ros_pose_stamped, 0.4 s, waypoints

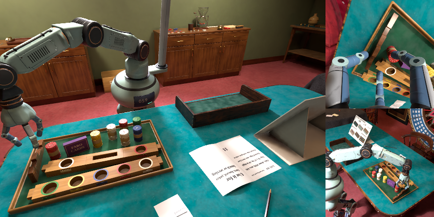R 336 -578 122, -1 0 -100, 14 99 0, 61, tips 0 -38 147, 33 19 147, -34 19 147. Base. Camera 1025 -402 558, -76 41 -51, 48 88 -2
pose: {position: {x: 0.3362, y: -0.5785, z: 0.1218}, orientation: {x: -0.070, y: -0.998, z: -0.002, w: 0.003}}
gripper: {position: 0.0609}
thumb: {thumb_x: 0.0000, thumb_y: -0.0384, thumb_z: 0.1467}
index: {index_x: 0.0330, index_y: 0.0190, index_z: 0.1467}
middle: {middle_x: -0.0337, middle_y: 0.0193, middle_z: 0.1467}
base: {forward: 0.0000, left: 0.0000, turn_left: 0.000}

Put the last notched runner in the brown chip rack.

pose: {position: {x: 0.3363, y: -0.5849, z: 0.1188}, orientation: {x: -0.057, y: -0.998, z: -0.002, w: 0.003}}
gripper: {position: 0.0614}
thumb: {thumb_x: 0.0000, thumb_y: -0.0386, thumb_z: 0.1467}
index: {index_x: 0.0333, index_y: 0.0192, index_z: 0.1468}
middle: {middle_x: -0.0340, middle_y: 0.0194, middle_z: 0.1468}
base: {forward: -0.0002, left: -0.0001, turn_left: 0.000}
